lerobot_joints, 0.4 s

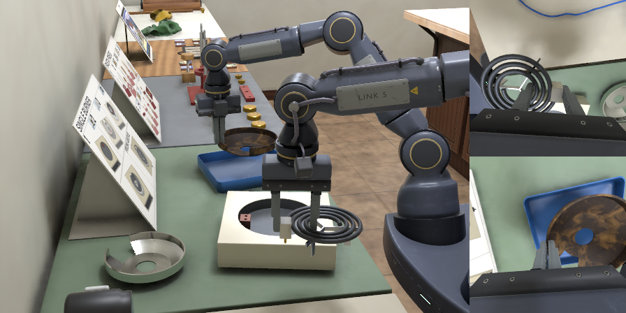R joints 25 29 3 64 -20 80 -111, 498 -475 109, 0 0 -100, -100 -2 0, 2. L joints -29 27 -8 81 -15 80 99, 474 100 164, 0 0 -100, 96 -28 0, 51. Torso joints 433. Base. Camera 750 928 653, -19 -90 -39, -98 21 -2
{"right_j1.pos": 24.7, "right_j2.pos": 28.7, "right_j3.pos": 2.5, "right_j4.pos": 64.0, "right_j5.pos": -19.9, "right_j6.pos": 79.9, "right_j7.pos": -111.4, "right_grip.pos": 2, "left_j1.pos": -29.0, "left_j2.pos": 27.0, "left_j3.pos": -7.7, "left_j4.pos": 81.2, "left_j5.pos": -15.2, "left_j6.pos": 79.9, "left_j7.pos": 99.1, "left_grip.pos": 46, "t1.pos": 432.6, "forward.pos": 0.0, "left.pos": 0.0, "turn_left.pos": 0.0}

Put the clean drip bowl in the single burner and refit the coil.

{"right_j1.pos": 25.3, "right_j2.pos": 29.4, "right_j3.pos": 2.4, "right_j4.pos": 65.5, "right_j5.pos": -20.2, "right_j6.pos": 77.7, "right_j7.pos": -111.9, "right_grip.pos": 0, "left_j1.pos": -29.0, "left_j2.pos": 27.1, "left_j3.pos": -7.7, "left_j4.pos": 81.0, "left_j5.pos": -15.2, "left_j6.pos": 80.2, "left_j7.pos": 99.1, "left_grip.pos": 37, "t1.pos": 432.7, "forward.pos": 0.0, "left.pos": 0.1, "turn_left.pos": 0.0}
